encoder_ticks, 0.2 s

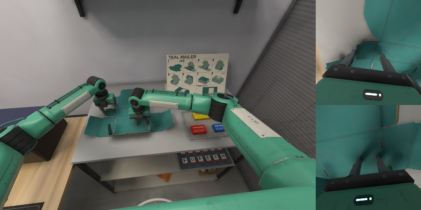R joints 70 10 -88 80 71 -85 70, 585 47 15, 0 1 -100, 2 -100 0, 45. L joints 62 34 -65 75 69 -89 37, 688 237 31, 0 -8 -100, 1 -100 8, 76. Torso joints 634. Base. Head -6 46. Camera 132 -7 627, 69 -7 -72, -10 -100 0
2847,2157,1046,2959,2855,1082,2845,45,2749,2429,1308,2902,2831,1037,2467,76,634,0,0,2048,1983,2569

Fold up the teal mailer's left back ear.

2832,2159,1041,2949,2848,1103,2834,44,2763,2410,1311,2909,2832,1017,2491,70,633,0,0,2049,1984,2569
